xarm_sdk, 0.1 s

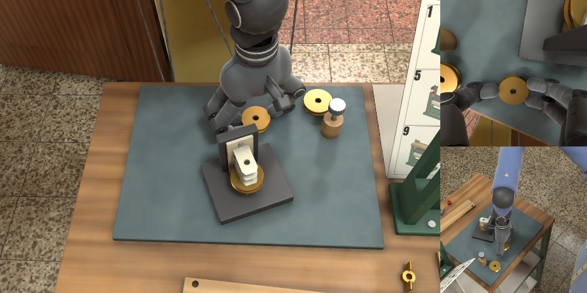R 510 -76 14, 0 0 -100, 11 -99 0, 42, tips 0 -35 159, 15 30 159, -15 30 159. Camera 907 -217 642, -50 9 -86, 29 95 -7
arm.set_servo_cartesian([510.4, -75.5, 14.1, -180.0, 0.2, 6.2])
arm.set_gripper_position(236)
arm.move_thumb(0.0, -34.7, 158.7)
arm.move_index(15.2, 30.2, 159.5)
arm.move_middle(-15.2, 30.0, 159.5)

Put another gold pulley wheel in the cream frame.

arm.set_servo_cartesian([510.5, -76.9, 14.9, -180.4, 0.2, 6.2])
arm.set_gripper_position(153)
arm.move_thumb(0.0, -24.5, 154.9)
arm.move_index(15.2, 21.9, 156.8)
arm.move_middle(-15.2, 21.6, 156.7)
